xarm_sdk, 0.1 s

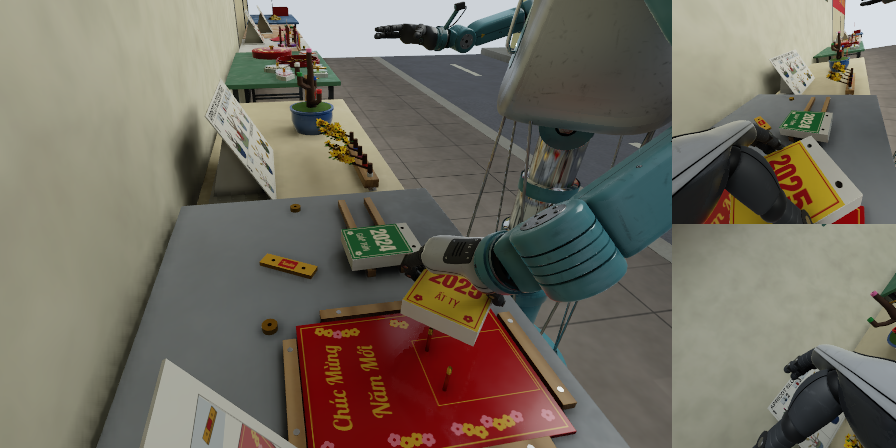R 464 -94 340, 7 100 3, 100 -7 1, 96, tips 15 -12 123, 21 106 124, 4 106 125. L 61 514 101, 0 -47 -88, -100 0 0, 96, tips 15 14 123, 21 -97 125, 4 -97 125. Base. Camera -23 948 459, 46 -71 -54, -84 -55 0
right.set_servo_cartesian([463.8, -94.1, 340.0, 19.3, -88.1, -113.0])
right.set_gripper_position(850)
right.move_thumb(15.0, -12.0, 123.1)
right.move_index(21.2, 105.6, 124.3)
right.move_middle(4.0, 106.3, 125.3)
left.set_servo_cartesian([60.6, 514.4, 100.5, -179.9, -28.1, -90.2])
left.set_gripper_position(846)
left.move_thumb(15.1, 13.5, 122.5)
left.move_index(21.0, -96.6, 125.0)
left.move_middle(3.7, -97.4, 125.2)
base.move(0.0, 0.0, 0.0)

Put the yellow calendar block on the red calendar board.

right.set_servo_cartesian([463.9, -94.4, 340.0, 19.0, -88.1, -112.7])
left.set_servo_cartesian([53.4, 520.0, 100.5, -179.9, -28.1, -70.7])
left.set_gripper_position(713)
left.move_thumb(17.3, -29.5, 126.5)
left.move_index(20.0, -68.0, 124.3)
left.move_middle(4.1, -80.8, 124.2)
